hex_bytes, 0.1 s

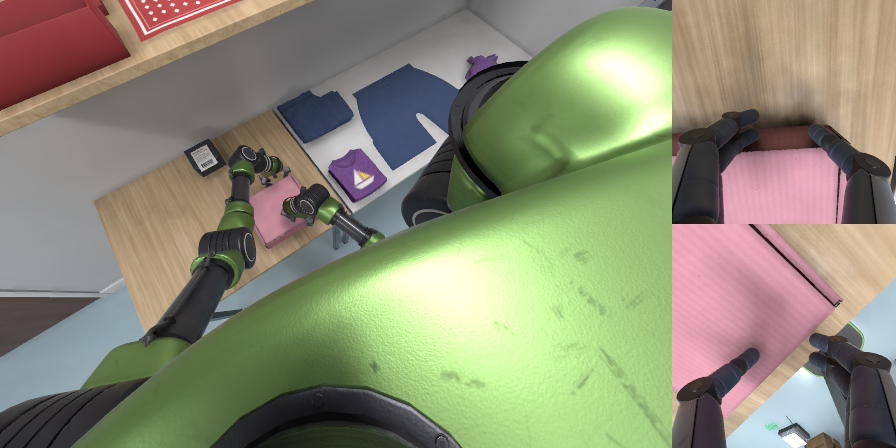R -140 827 291, -3 100 1, 98 3 -20, 54, tips 0 -36 145, 12 36 147, -12 35 147. L -253 855 484, -6 99 13, 91 0 42, 54, tips 0 36 145, 12 -35 147, -12 -35 147. Base. Camera 1709, 0 95 31, 100 0 0

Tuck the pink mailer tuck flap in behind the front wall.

80080080F7C28077F0942800800800800800800800800800800800800800800800914800800800800800800800800800800800800
